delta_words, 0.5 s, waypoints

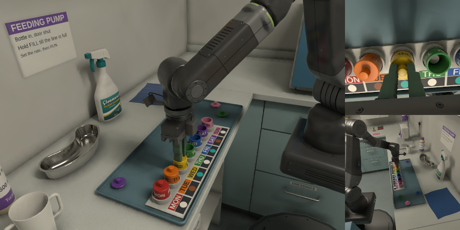R 0 431 549, 0 100 0, 44 0 90, 13. Camera 1371, -2 49 87, 100 5 0

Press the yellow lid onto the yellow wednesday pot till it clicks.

R right 0 tipaway 0 open 13
